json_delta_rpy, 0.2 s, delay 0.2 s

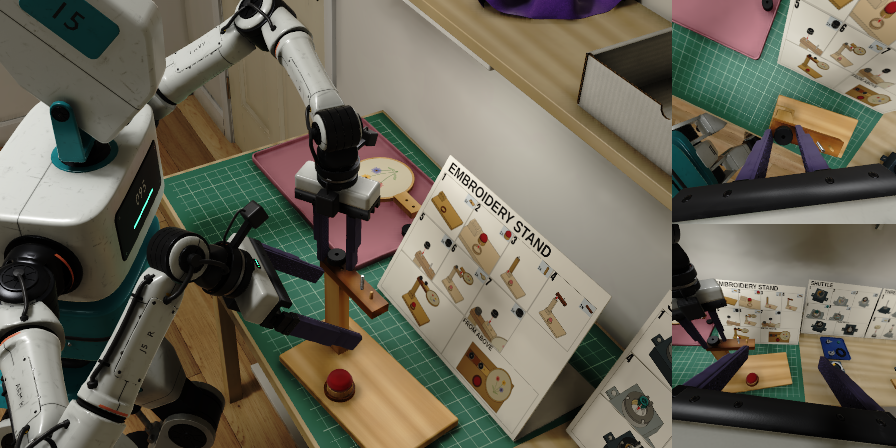R 482 -196 345, 66 38 -64, 50 -86 0, 128. L 458 34 224, 0 0 -100, 95 -32 0, 42. Base. Camera 621 -1086 1275, -11 75 -65, 99 14 0

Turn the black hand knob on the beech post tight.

{"left": {"rotation": {"roll": 0.0, "pitch": 0.0, "yaw": -0.5}, "grip": 0.01}}
